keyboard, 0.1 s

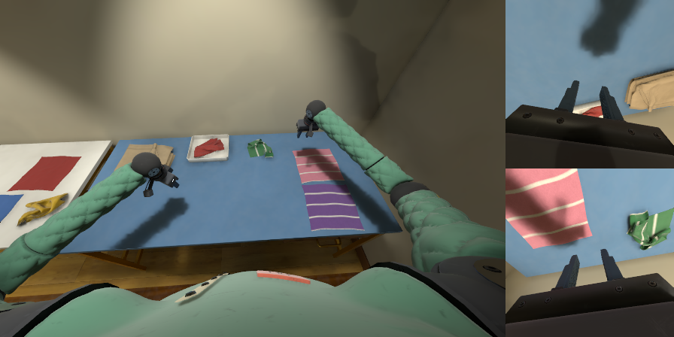R 290 656 753, -2 97 26, -100 1 -8, 41. L -373 656 424, -2 97 26, -90 -13 41, 39. Base. Camera 1667, 0 79 61, 100 0 0

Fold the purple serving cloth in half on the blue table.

R> d1 L> d1 B 0 -19 0.1
